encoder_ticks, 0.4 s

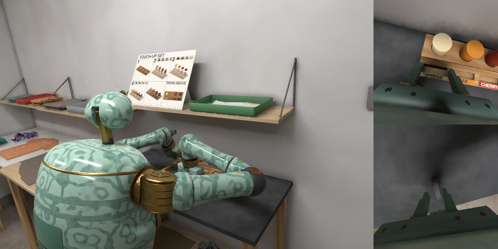R joints 90 36 -72 128 136 -132 -35, 403 -121 46, -1 1 -100, -13 -99 0, 31. L joints 84 30 -66 104 80 -111 -81, 629 131 47, 56 1 -83, 0 -100 -1, 63. Torso joints 202. Base. Camera -309 -704 613, 74 61 -28, 61 -79 -9
3078,2454,1233,3501,3591,547,1655,31,2998,2394,1293,3228,2954,780,1123,63,202,0,0,2048

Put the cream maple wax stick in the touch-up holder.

3048,2462,1233,3512,3554,549,1645,31,2998,2386,1295,3206,2942,795,1103,53,202,0,0,2048
